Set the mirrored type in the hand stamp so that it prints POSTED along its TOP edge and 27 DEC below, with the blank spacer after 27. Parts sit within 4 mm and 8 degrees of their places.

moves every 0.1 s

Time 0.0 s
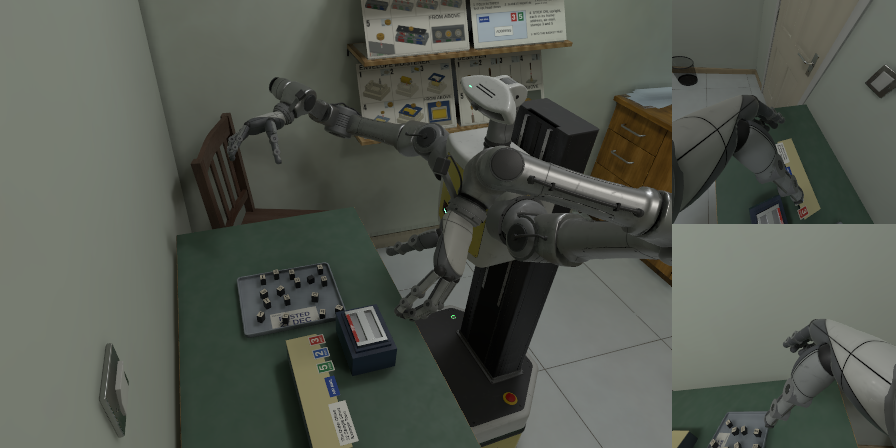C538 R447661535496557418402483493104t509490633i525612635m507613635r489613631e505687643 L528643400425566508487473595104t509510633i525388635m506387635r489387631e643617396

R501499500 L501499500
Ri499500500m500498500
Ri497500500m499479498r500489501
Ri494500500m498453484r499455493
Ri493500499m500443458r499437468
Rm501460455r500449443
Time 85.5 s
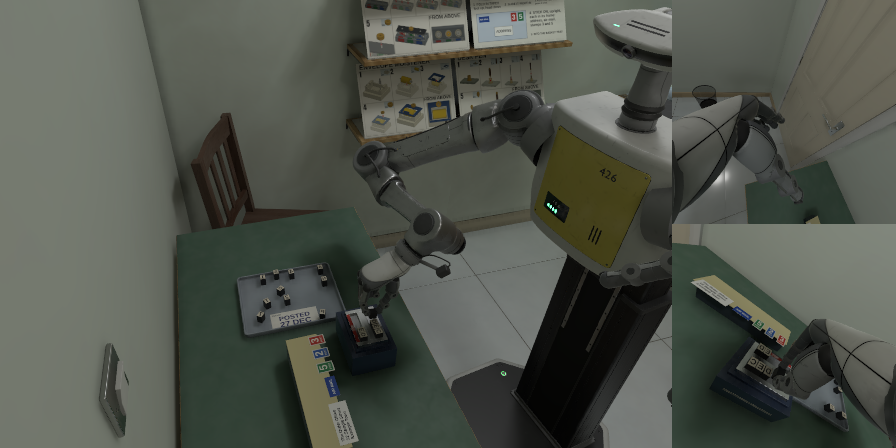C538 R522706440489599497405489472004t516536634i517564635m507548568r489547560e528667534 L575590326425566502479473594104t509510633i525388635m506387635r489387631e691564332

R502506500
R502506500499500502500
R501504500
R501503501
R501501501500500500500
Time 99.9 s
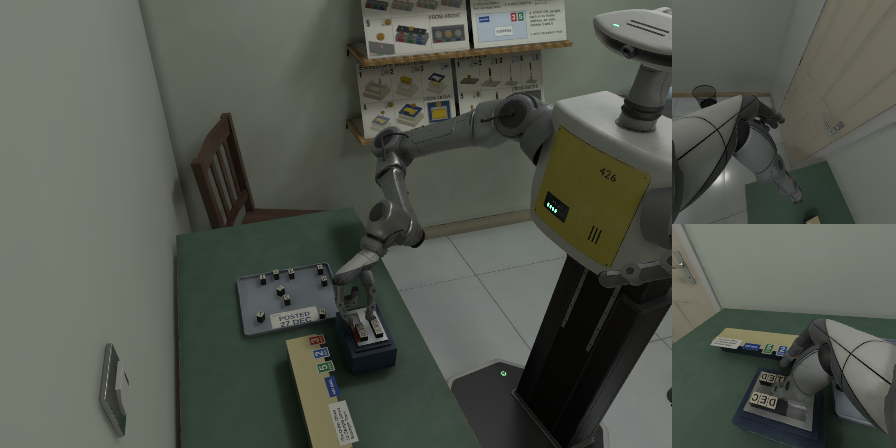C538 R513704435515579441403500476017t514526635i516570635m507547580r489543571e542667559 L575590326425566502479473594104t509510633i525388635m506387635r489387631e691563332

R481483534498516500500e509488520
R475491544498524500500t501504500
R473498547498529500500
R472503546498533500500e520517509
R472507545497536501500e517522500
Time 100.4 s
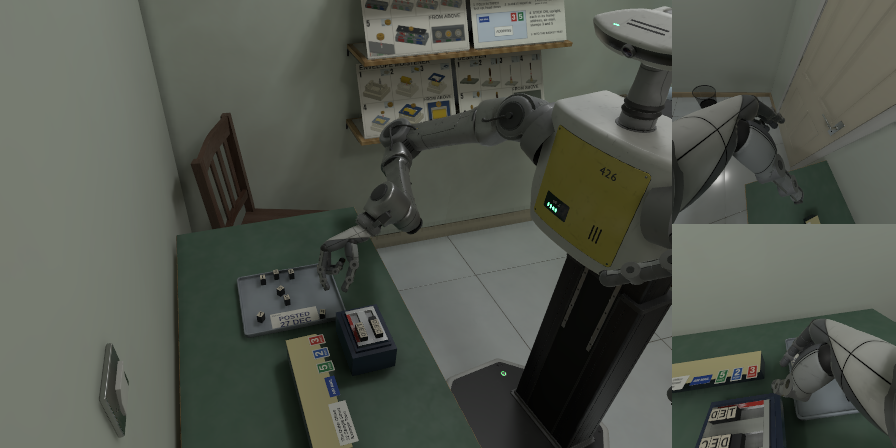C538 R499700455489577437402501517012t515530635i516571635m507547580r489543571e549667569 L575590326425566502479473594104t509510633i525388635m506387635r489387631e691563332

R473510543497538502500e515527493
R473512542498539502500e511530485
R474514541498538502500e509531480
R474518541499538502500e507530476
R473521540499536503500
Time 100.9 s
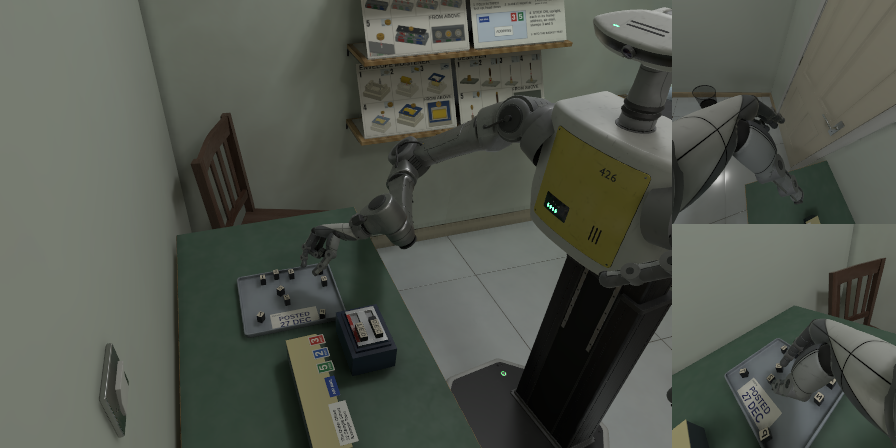C538 R483706477450573454432501574012t515531635i516571635m507547580r489543571e556680563 L575590326425566502479473594104t509510633i525388635m506387635r489387631e691563332

R473524537499533503500e512536468
R476526534500528503500e519541464
R482527529500522502500e522538464
R487524522501515501500e517526473
R491521516501509501500
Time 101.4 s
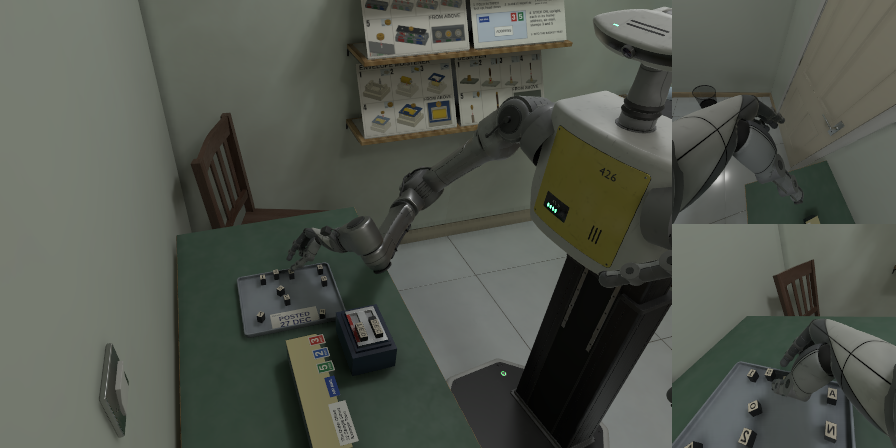C538 R471719494433571478469500595012t515531635i516571635m507547580r489543571e564696549 L575590326425566502479473594104t509510633i525388635m506387635r489387631e691563332

R494513510
R498506505
hold
R501500500
hold
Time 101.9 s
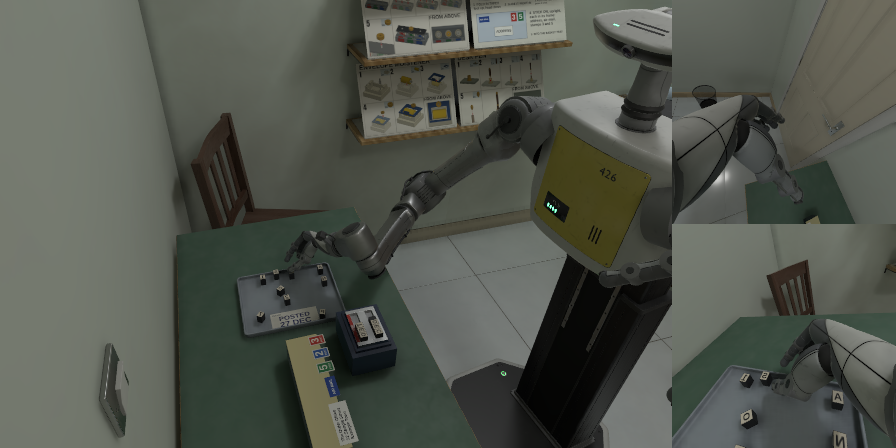C538 R469722497432571481473499596012t515531635i516571635m507547580r489543571e565698548 L575590326425566502479473594104t509510633i525388635m506387635r489387631e691563332

hold
R491499499
R482500497
R478505496
R482510497
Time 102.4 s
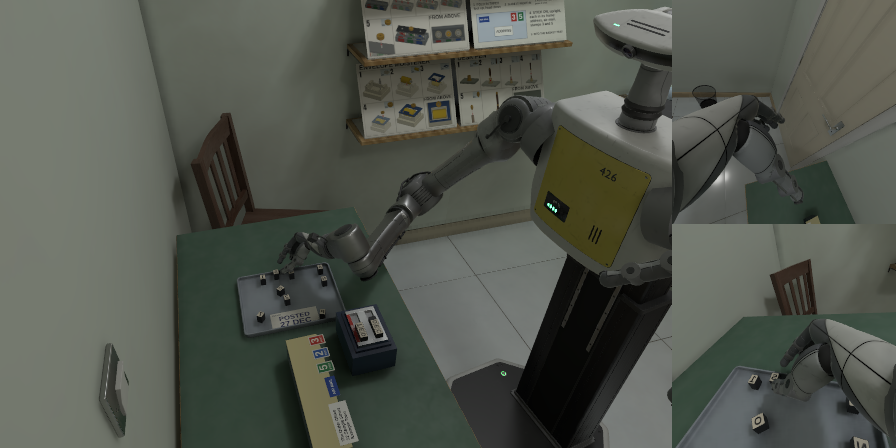C538 R463723495432571481473499596012t515531635i516571635m507547580r489543571e562697545 L575590326425566502479473594104t509510633i525388635m506387635r489387631e691563332

R489512499
R497510500e498500498
R501506501e499499500
hold
hold
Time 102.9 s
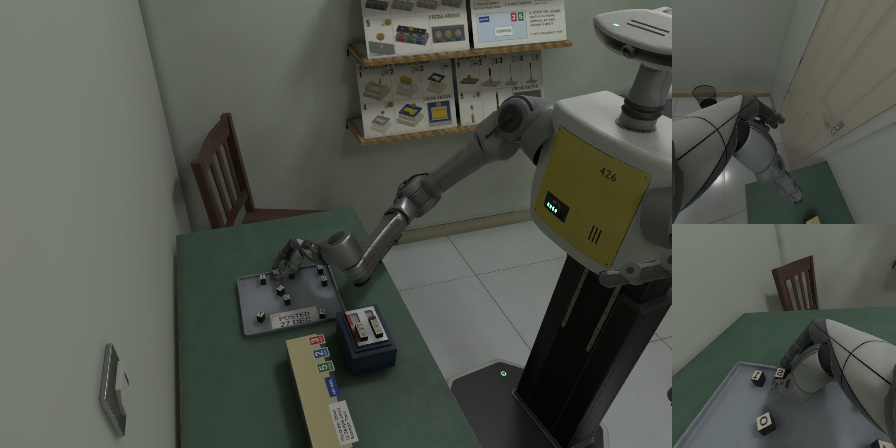C538 R460728495432571481473499596012t515531635i516571635m507547580r489543571e561697543 L575590326425566502479473594104t509510633i525388635m506387635r489387631e691563332

Rt501502500i500499500
Rt501506500i500495500
hold
Rt501505500i500495500
Rt501505500i501495500
Rt500503499i500497499
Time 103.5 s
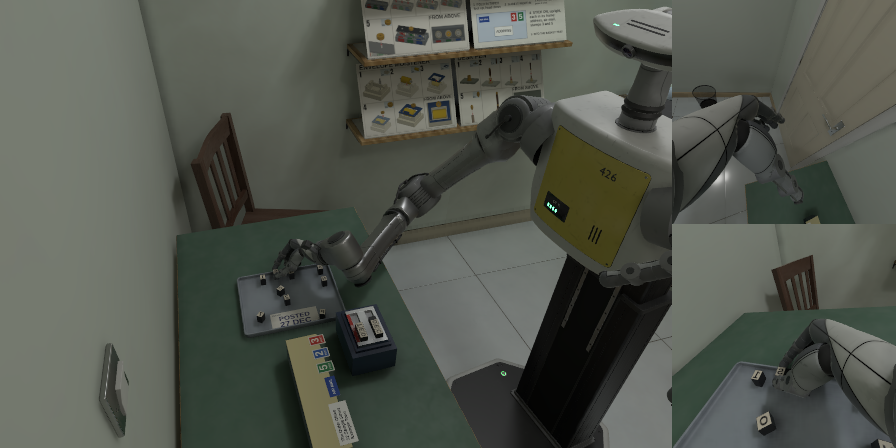C538 R461728495432571481473499596004t516536635i517567636m507547580r489543571e561697543 L575590326425566502479473594104t509510633i525388635m506387635r489387631e691563332

Rt501508497i501492497m500500498r500501498
Rt501513495i502487495m500500496r500500497
Rt501515495i502487496r500500497
Rt501514496i502487496m500500497r500500497
Rt501514496m500500497r500500497
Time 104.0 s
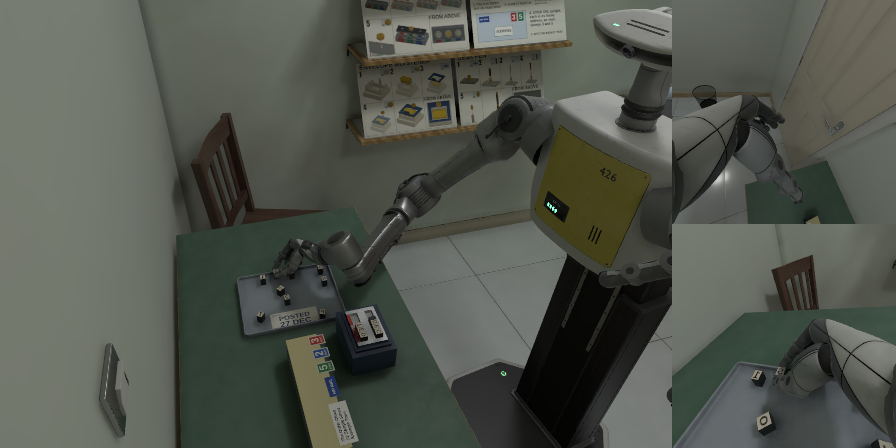C538 R460728495432571481473499596003t516537634i517565635m507547576r489543568e561697543 L575590326425566502479473594104t509510633i525388635m506387635r489387631e691563332

Rt501514496m500500497r500500497
Rt501514496m500500497r500501497
R501497501t501514495m500500497r500501497
R501488500t501514495m500500497r500501497
R501477500499499500500t501513495m500500497r500501497
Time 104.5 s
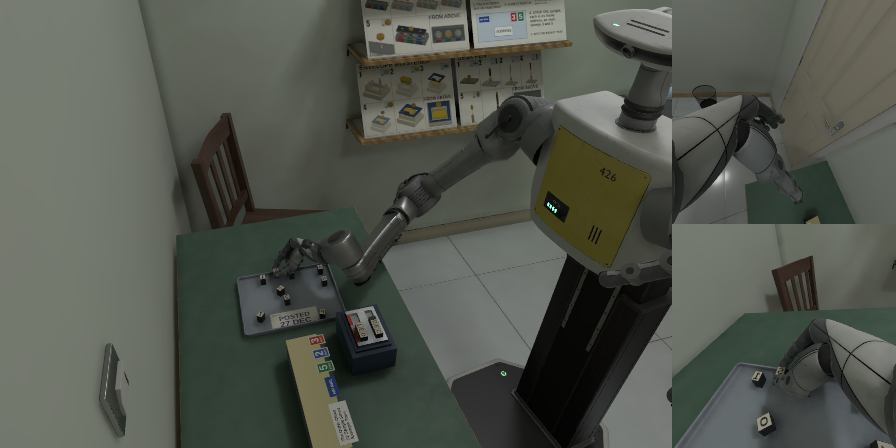C538 R461726495432571481473499596003t516538634i517566635m507547572r489545563e561697543 L575590326425566502479473594104t509510633i525388635m506387635r489387631e691563332

R505464496499494500500t501513496m500500497e494491511
R511457490500488500500t501513496m500501497r500501499e495487519
R519459482500481500500t501513496r500501499e499486525
R526466475499475499500t501513496e504486528
R531475470499470499500t501513496e507485531
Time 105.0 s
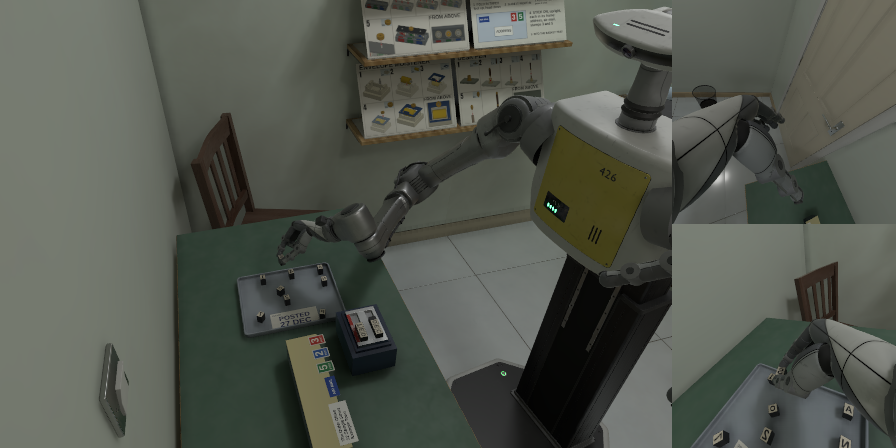C538 R468708487439571464450501587003t516538634i517566635m507548568r489546560e560691553 L575590326425566502479473594104t509510633i525388635m506387635r489387631e691563332

R533481466499466500500t501513496e507483532
R534488464499464499500t501513496e505480532
R534491463499463499500t501513496e502476530
R534493463498462499500t501513496e498473527
R534496462498462498500t501513496e493472522
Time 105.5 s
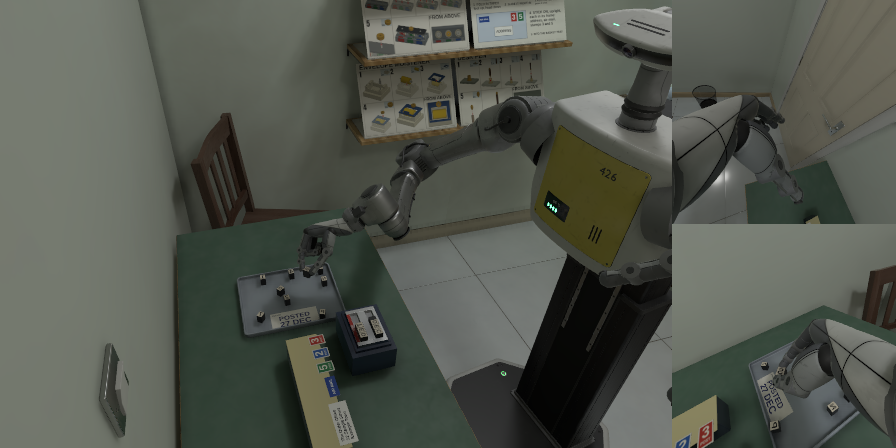C538 R486701467472571436409502542003t516538634i517566635m507548568r489546560e561681568 L575590326425566502479473594104t509510633i525388635m506387635r489387631e691563332

R534498462499464498500t501513496e487473515
R534499461499466499500t501513496e483475507
R534501462499469499500t501513496
R533502463499473498500t501513496
R529504467500479498500t501513496
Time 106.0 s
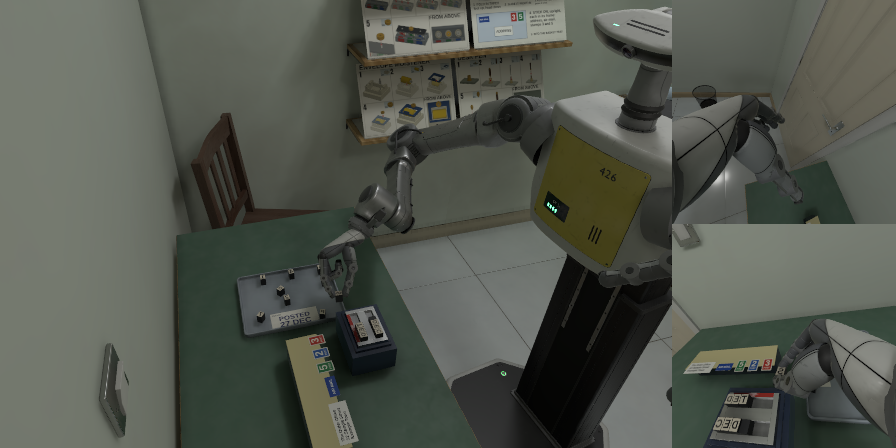C538 R505702447511571431401504488003t516538634i517566635m507548568r489546560e553671570 L575590326425566502479473594104t509510633i525388635m506387635r489387631e691563332

R525505472500485499500t500513496
R519505480t500513496
R514504487499497500500t500513496
R508502493t500513496
Rt500513496
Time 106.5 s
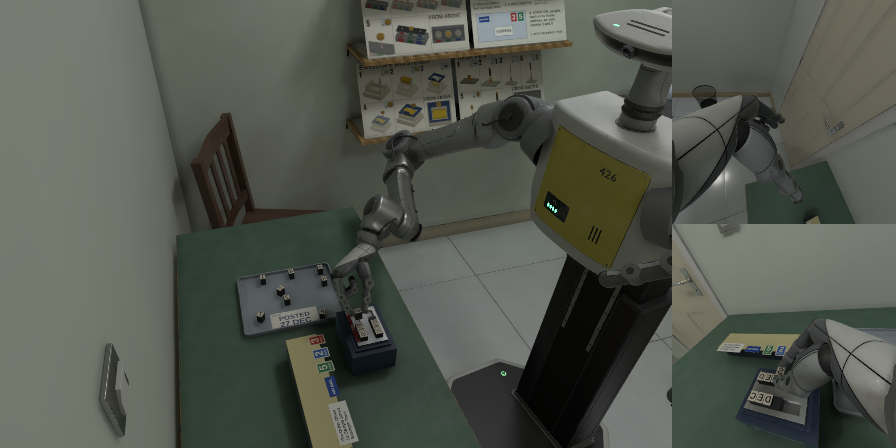C538 R514704438521571433403504474003t516538634i517566635m507548568r489546560e551674564 L575590326425566502479473594104t509510633i525388635m506387635r489387631e691563332

Rt500513496
Rt500513496
R501500501500500499500t500513496
R500501501501499497500t500513496
R499503500502499495500t500513496i502486495
R498504500502500494500t500513496
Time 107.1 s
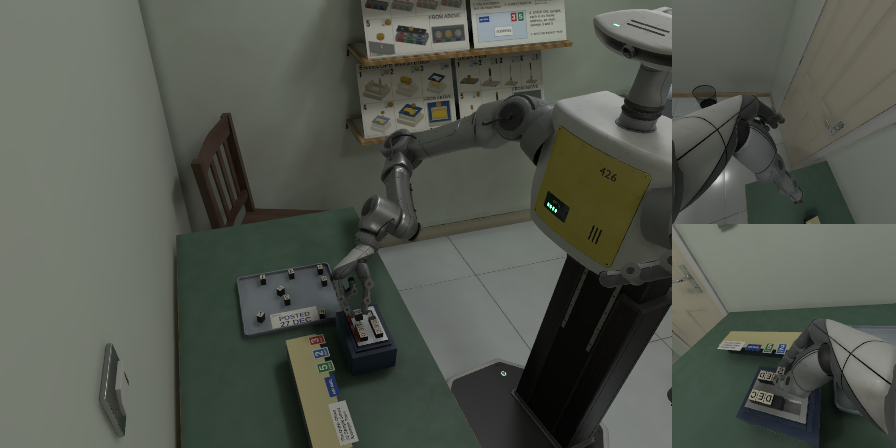C538 R514705438525571434404509473003t516538634i517565635m507548568r489546560e549672564 L575590326425566502479473594104t509510633i525388635m506387635r489387631e691563332

R499505500501500495500t500513496
R500505500501500496500t500514496
R500505499501500497500t500514496
R500504499t500514496i502487496e495497497
R501503500t500514496
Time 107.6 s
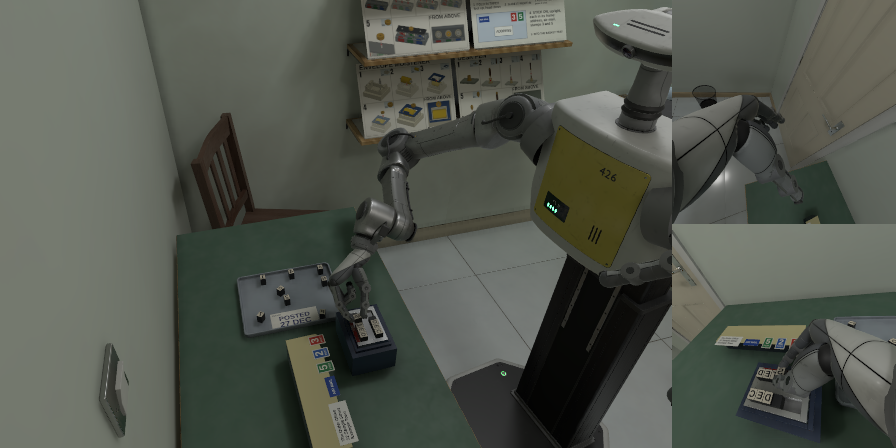C538 R513708437529570435405515474003t516537634i517565635m507548568r489546560e547671563 L575590326425566502479473594104t509510633i525388635m506387635r489387631e691563332

R501502501t500514496
Rt500513495
R499500500t500513495
R498500500500500501500t500513495
R500501500499500503500t500513496
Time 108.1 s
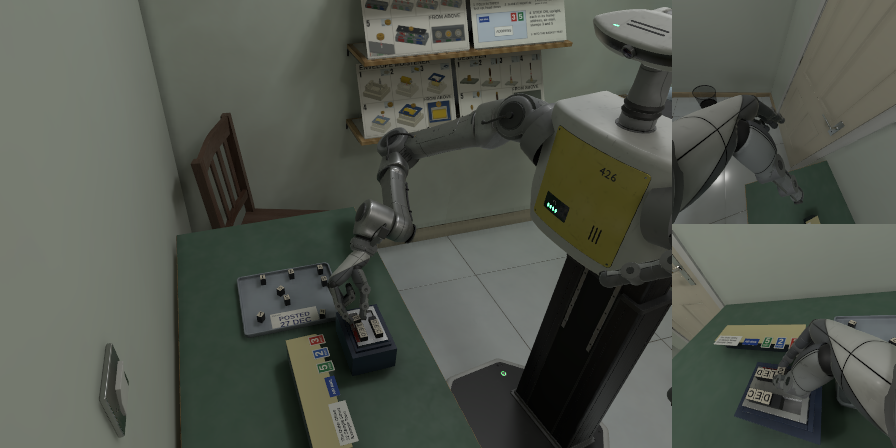C538 R513709437529570435405515474003t516538634i517566635m507548568r489546560e547671562 L575590326425566502479473594104t509510633i525388635m506387635r489387631e691563332

R502502501498500506500t500513496
R504503502497500509500t500513496
R505503502497500509500t500513496
R505504501498500507500t500513496
R503504501499500505500t500513496
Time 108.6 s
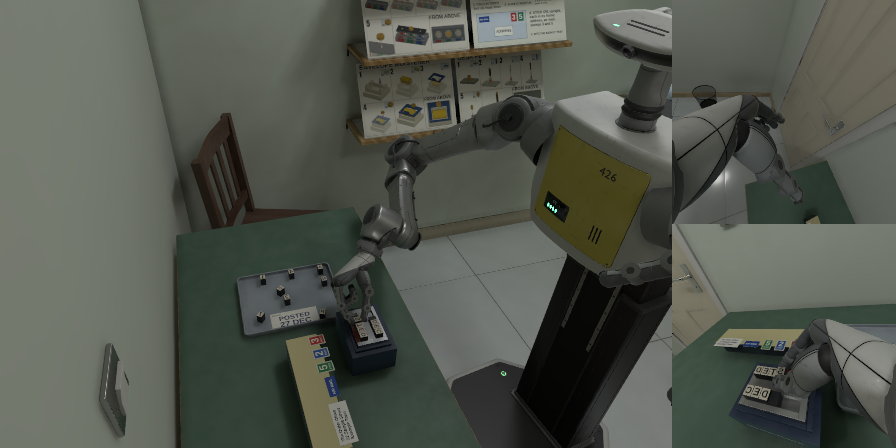C538 R514710437520571432404502473003t516537634i517565635m507548568r489546560e553678563 L575590326425566502479473594104t509510633i525388635m506387635r489387631e691563332

Rt500513496
Rt500513496
Rt500513496
Rt500513496
Rt500510497i502490497
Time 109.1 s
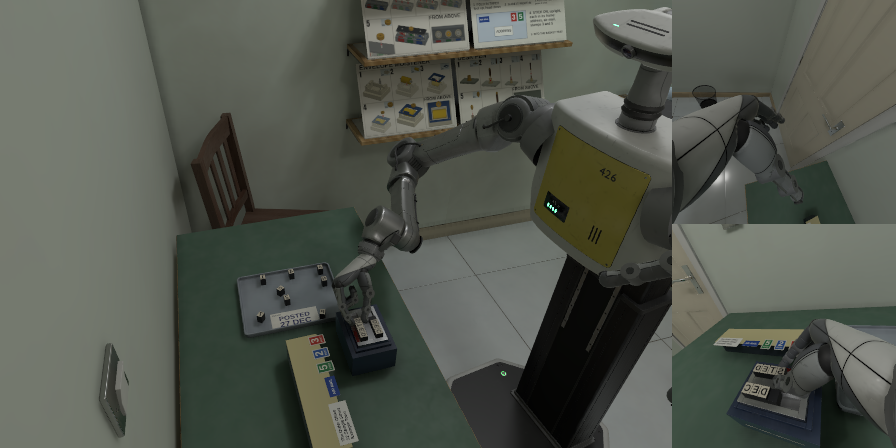C538 R514711437519571432404500473003t516537634i517565635m507548568r489546560e555679563 L575590326425566502479473594104t509510633i525388635m506387635r489387631e691563332

Rt500503499i501496499
Rt500499500i500501500
hold
Rt500499500
Rt500499500i500501500
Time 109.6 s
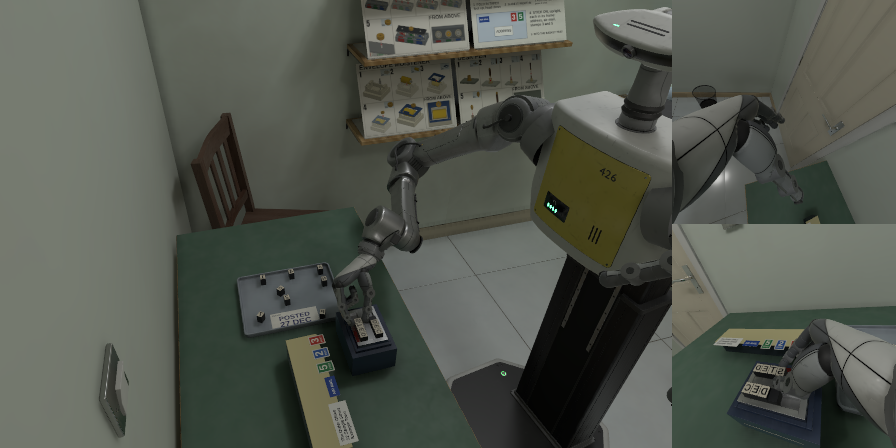C538 R514711437519571432404500473006t516535634i517567636m507548568r489546560e555679563 L575590326425566502479473594104t509510633i525388635m506387635r489387631e691563332

Rt499497500i499503500
Ri499503500
Rt500497500m500500502r500499502
Rm500499503r500499503
Rt499497500i500499500m500500502
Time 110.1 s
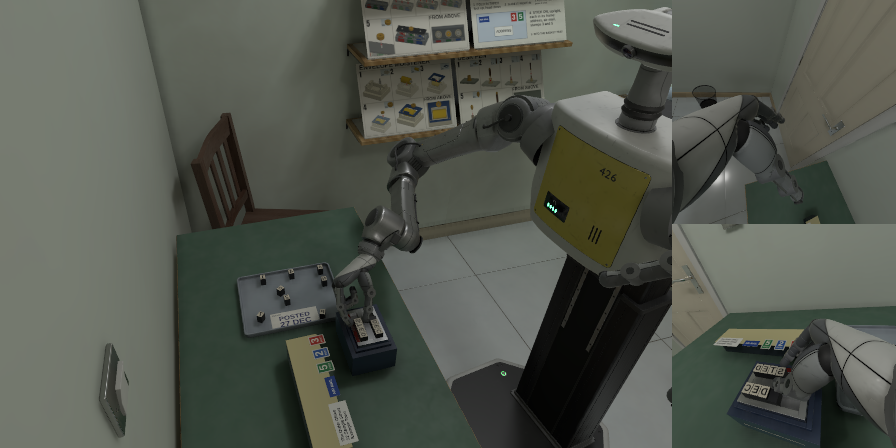C538 R514711437519571432404500473010t516533634i516571636m507548570r489545562e555679563 L575590326425566502479473594104t509510633i525388635m506387635r489387631e691563332

R500499501m500500502
R499497500
R499492500t499497501
R499486501i500501500m500500501r500499501
R496478504502499501500t500499500m500498504r500499504
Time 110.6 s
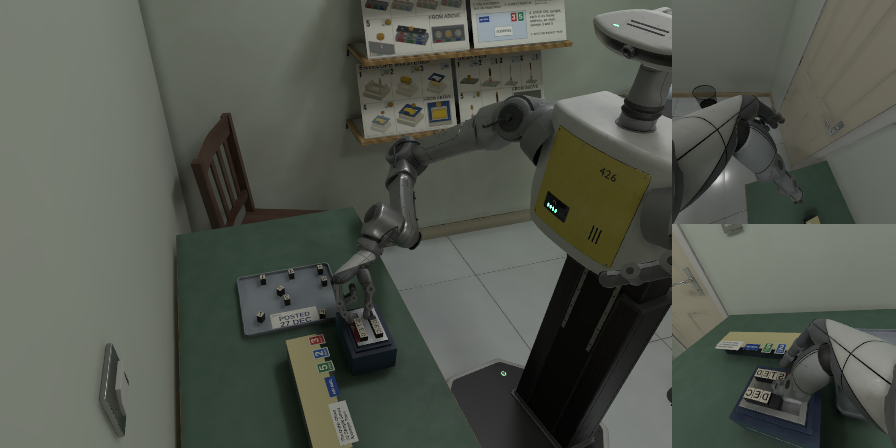C538 R513707437519571432404500473013t515530635i516571636m507548572r489545564e553677564 L575590326425566502479473594104t509510633i525388635m506387635r489387631e691563332

R490473509506497502500r500499506
R479476518515493505500m499499504r500499506
R467484527523490508500
R461491532528487511500m500500502r500500502
R459496533530484513500m500500502e469436494
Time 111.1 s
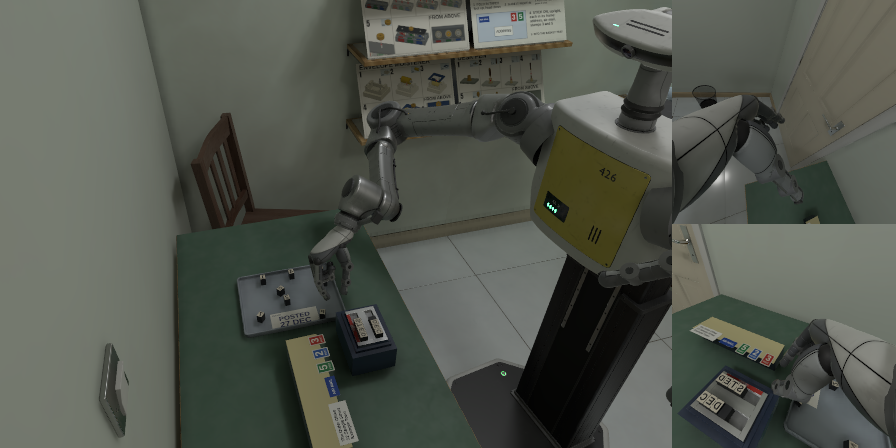C538 R498700450516591463409499458013t515530634i516572636m507546577r489544571e538652566 L575590326425566502479473594104t509510633i525388635m506387635r489387631e691563332

R459500534529482514500m500500503r500500501
R459503534524482514500
R460508534518482512500m500501502
R460512534512482509500
R460517534507483506500m500501501
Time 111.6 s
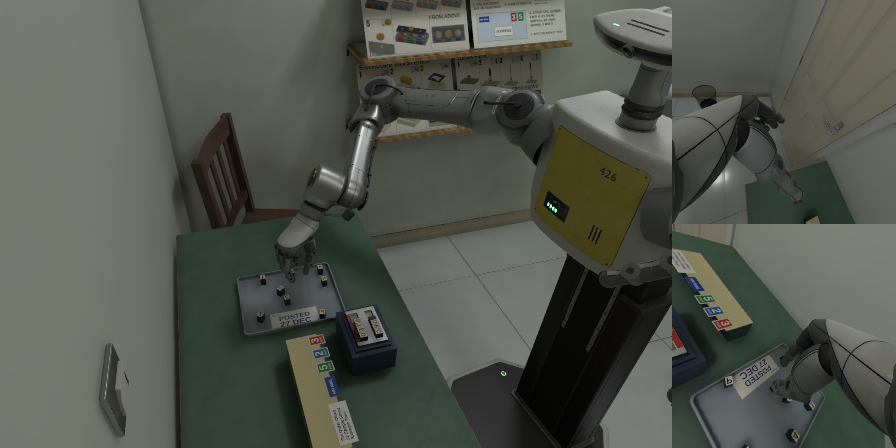C538 R478704466503600497426500433013t515530634i516572636m507546579r489543571e532634564 L575590326425566502479473594104t509510633i525388635m506387635r489387631e691563332

R462521533503484503500
R469523528501488501500
R475523522500491501500
R484521515500495501500
R490516510500498501500
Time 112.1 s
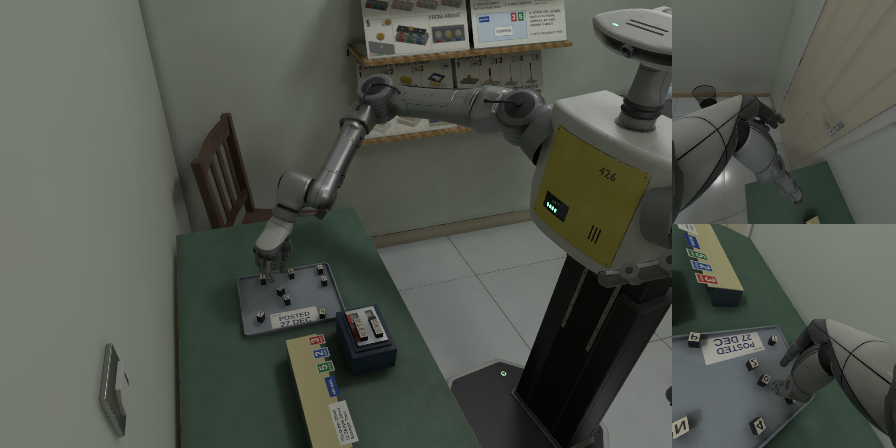C538 R462717480501600500441500420013t515530634i516572636m507546580r489543571e530632562 L575590326425566502479473594104t509510633i525388635m506387635r489387631e691563332

R496509505
R499502502
hold
hold
hold
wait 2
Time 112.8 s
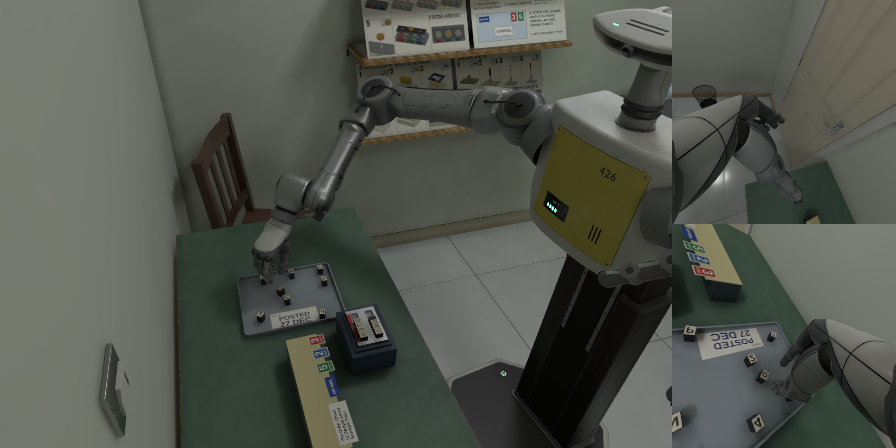C538 R461718481500600500441500420013t515530634i516572636m507546580r489543571e530633562 L575590326425566502479473594104t509510633i525388635m506387635r489387631e691563332

R502499500
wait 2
R501499500
hold
R503503498
R507508495500499500500
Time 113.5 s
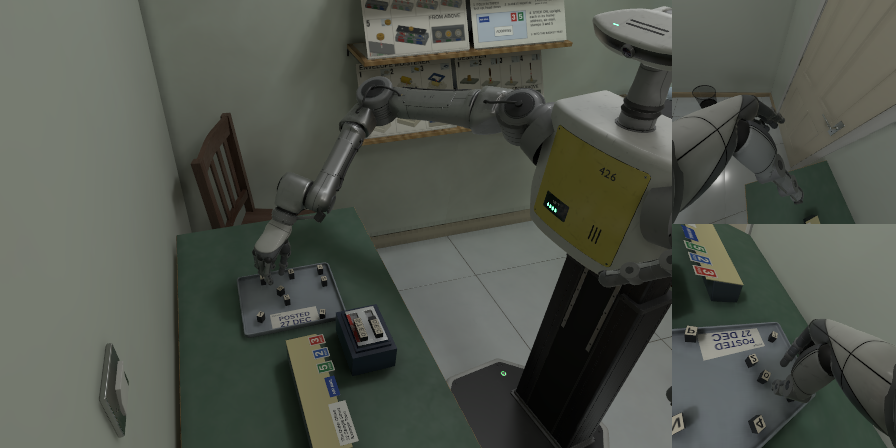C538 R462719480500600500441500420013t515530634i516572636m507546580r489543571e530633562 L575590326425566502479473594104t509510633i525388635m506387635r489387631e691563332

R508514494e498508495
R506517496
R504517498
R503513499
R501507500
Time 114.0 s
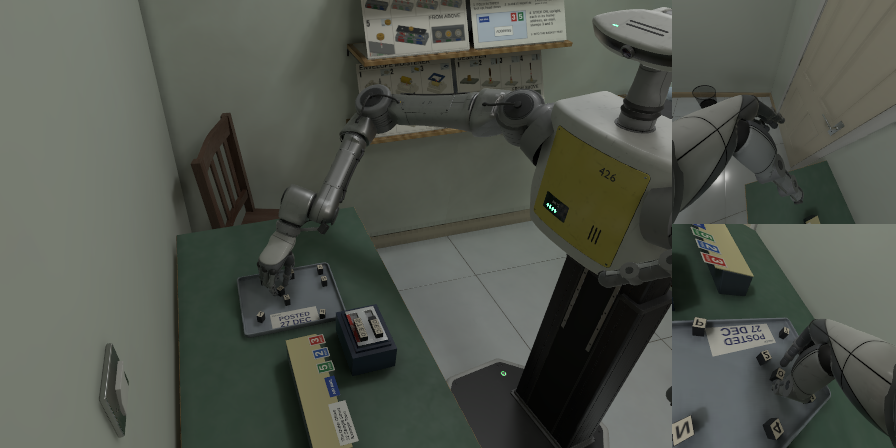C538 R464727478500600500441500419013t515530634i516572636m507546580r489543571e529638560 L575590326425566502479473594104t509510633i525388635m506387635r489387631e691564332

hold
hold
hold
Rt500503500i500495500
Rt501504500i501494500
Rt501504500i501494500
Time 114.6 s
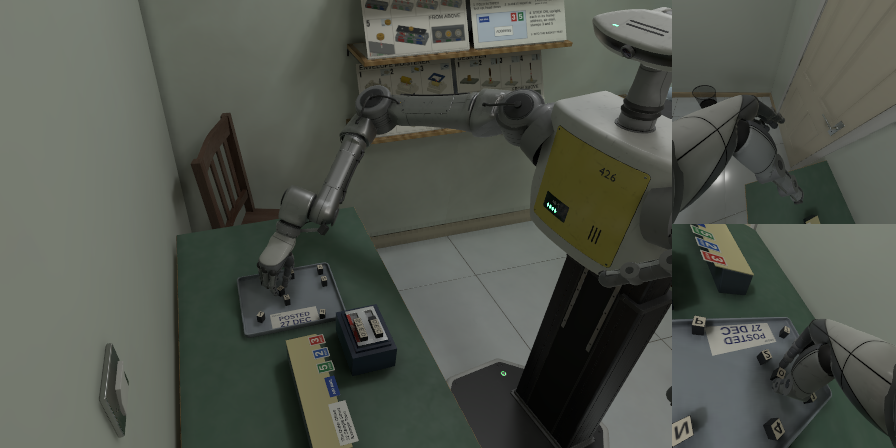C538 R464727478500600500441500419009t516532634i517568636m507546580r489543571e529639560 L575590326425566502479473594104t509510633i525388635m506387635r489387631e691564332

Rt501504500i501494500
Ri500494500
Rt500501500i500496499
Rt500507498i501492497m500500498r500500498
Rt501513496i502488495m500500496r500500497
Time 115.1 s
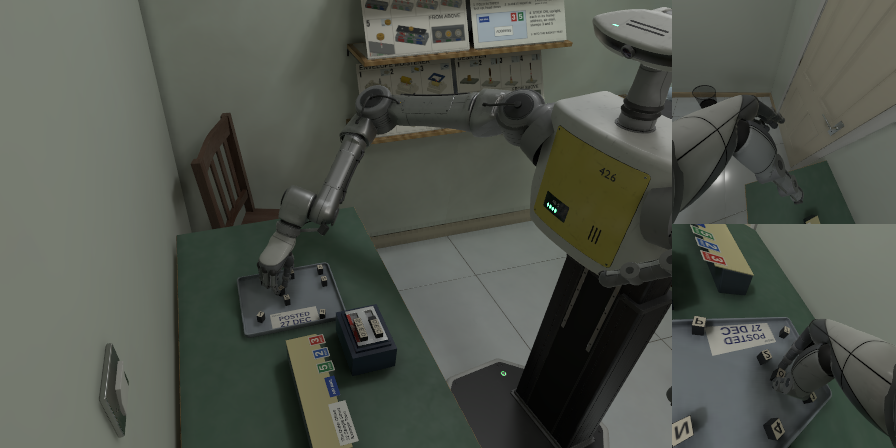C538 R464727478500600500441500419005t516533634i517563636m507547580r489543571e529639560 L575590326425566502479473594104t509510633i525388635m506387635r489387631e691564332

Rt501515495i502487495r500500497
Rt501516495i502486495m500500497r500500497
Rt501515496m500500497r500500497
Rt501514496m500500497r500500497
Rt501515496m500500497r500501497
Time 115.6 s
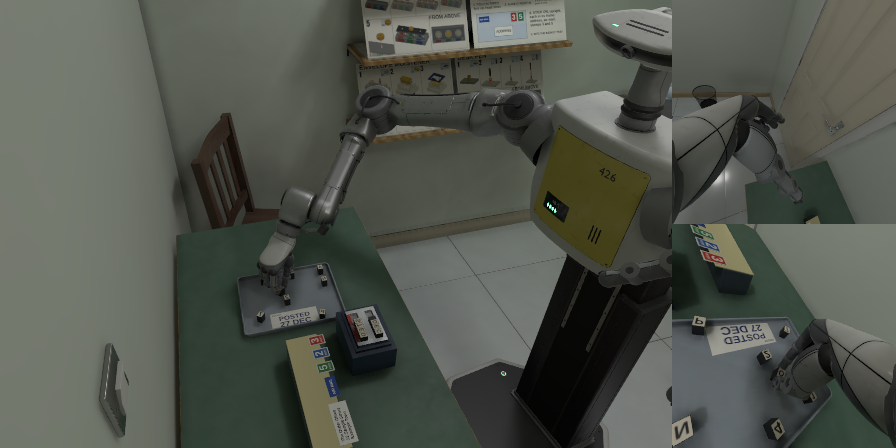C538 R464727478500600500441500419004t516535634i517563635m507547574r489544565e529639560 L575590326425566502479473594104t509510633i525388635m506387635r489387631e691564332

R501494500t501515496m500500497r500501497
R502484500t501515496m500500497r500501497
R503471498500502500500t501514495m500500497r500501497
R507460495500505500500t501514495m500501497
R514456489501509499500t501514495r500501499
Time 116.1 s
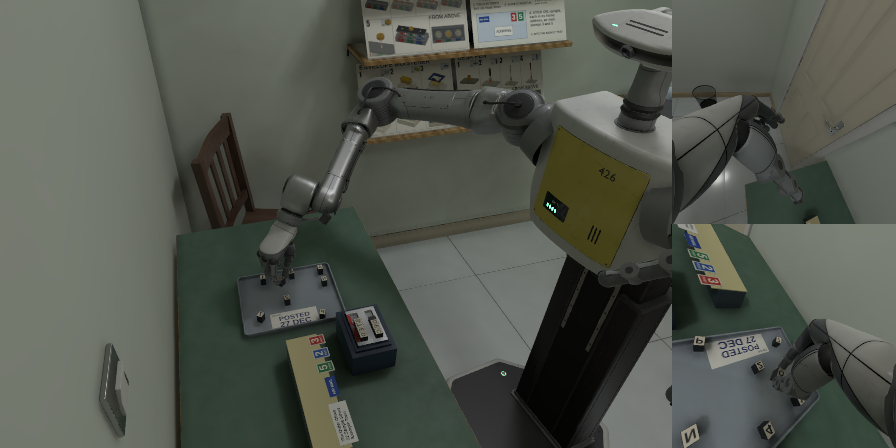C538 R465717477500600500439500421004t516535634i517563636m507547569r489545561e530634563 L575590326425566502479473594104t509510633i525388635m506387635r489387631e691564332

R523459482501512499500t501514496m500501498r500501499
R531468475501515499500t501514496
R536477471501517499500t501514496
R539484469501518499500t501515496e493510488
R540490468501518499500t501515496
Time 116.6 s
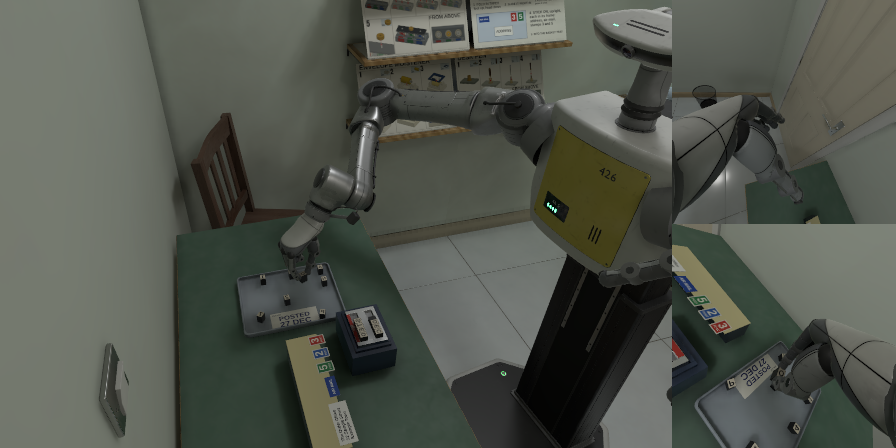C538 R482701464502600501418502443004t516535634i517563636m507548568r489546560e530634562 L575590326425566502479473594104t509510633i525388635m506387635r489387631e691563332

R540494467501518498500t501514496
R542497466501517498500t501514496
R541499467501516498500t501514495
R540502468501514499500t501514495
R537504471501512499500t501514496e488522459
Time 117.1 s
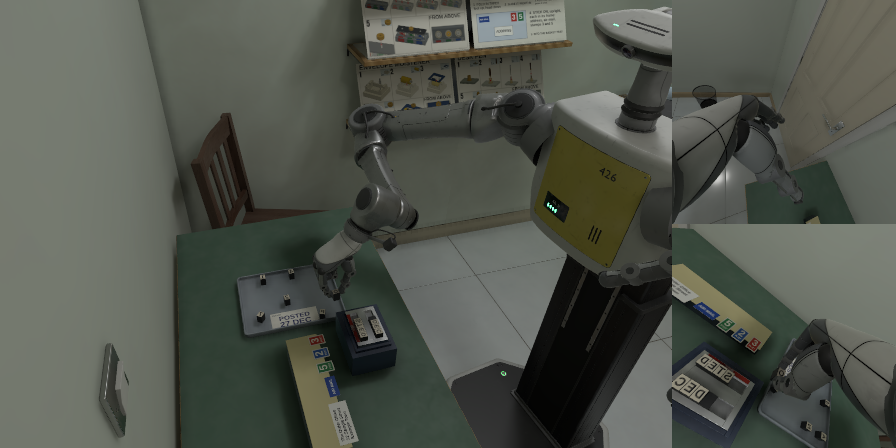C538 R503701447504600501405504469004t516535634i517563636m507548568r489546560e524646547 L575590326425566502479473594104t509510633i525388635m506387635r489387631e691563332

R532506475501509499500t500514496
R525506481501505499500t500514496
R518506486t500515496
R511504492t500515496
R505502497t500515496
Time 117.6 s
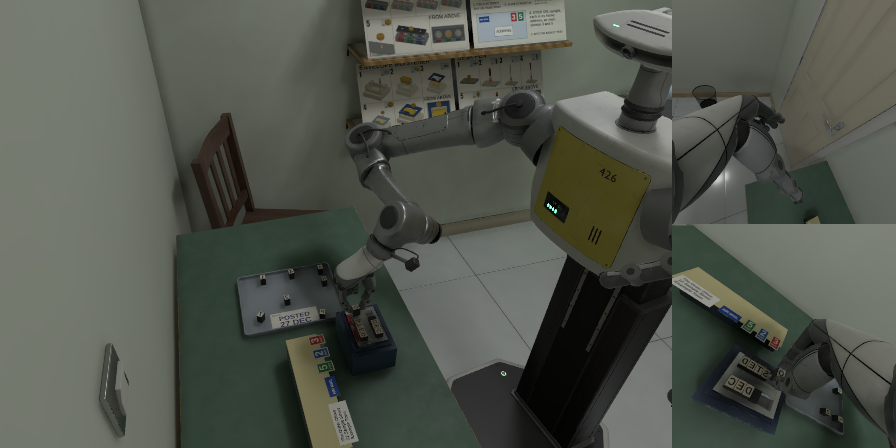C538 R512703439505600501403505475004t516535634i517563636m507548568r489546560e522653534 L575590326425566502479473594104t509510633i525388635m506387635r489387631e691564332

Rt500514495
Rt500514495
Rt500514495
Rt500514496
Rt500514496
R500499502t500514496
Rt500515496
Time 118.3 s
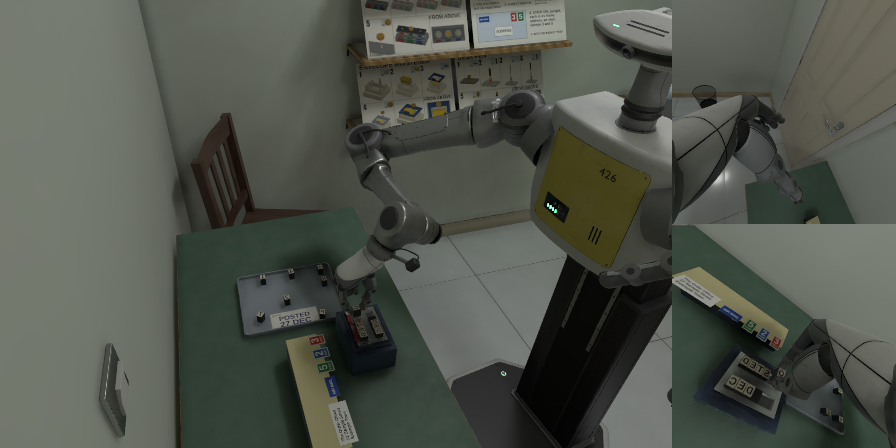C538 R512704439505600501403506475005t516535634i517563635m507548568r489546560e522653534 L575590326425566502479473594104t509510633i525388635m506387635r489387631e691564332

Rt500515496
R501500501t500515496
Rt500515495
Rt500515495
R500501501501501497500t500514495
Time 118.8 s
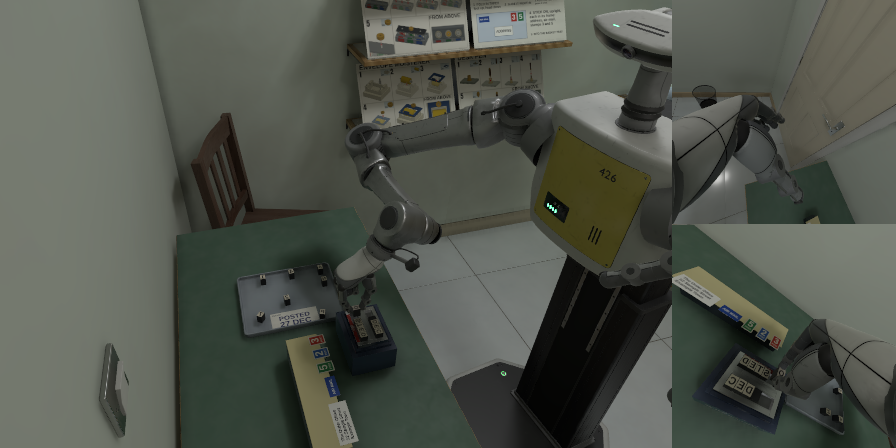C538 R512704440505600501403506475004t516535634i517563636m507548568r489546560e522654534 L575590326425566502479473594104t509510633i525388635m506387635r489387631e691564332

R499504501501501495500t500514496
R498505500501500494500t500514496
R499505500501500495500t500514496
R499505499501500496500t500515495
R500505499t500515495
